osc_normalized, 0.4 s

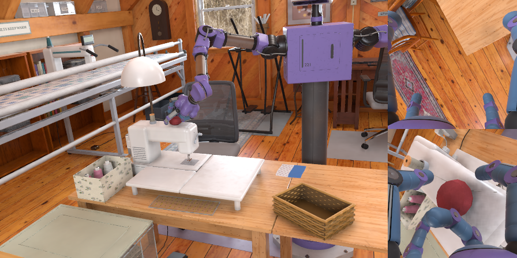R 358 -776 321, -44 -62 -65, 37 53 -76, 9, tips 0 -55 179, 63 0 179, 0 -26 114, -63 0 179. L 466 404 558, 40 -3 -91, -10 -100 -1, 195, tips 0 110 179, 110 0 179, 0 -110 179, -110 0 179. Camera 2128 -416 856, -94 -14 -32, -12 99 -9

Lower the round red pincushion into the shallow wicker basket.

[0.000, 0.001, -0.003, 0.000, 0.000, 0.000, 1.00, 0.000, 0.065, -0.001, -0.042, 0.000, 0.013, 0.000, 0.000, 0.000, 0.042, 0.000, 0.013, 0.000, 0.000, 0.000, 0.000, 0.000, 0.000, -1.00, 0.000, 0.000, 0.000, 0.000, 0.000, 0.000, 0.000, 0.000, 0.000, 0.000, 0.000, 0.000]
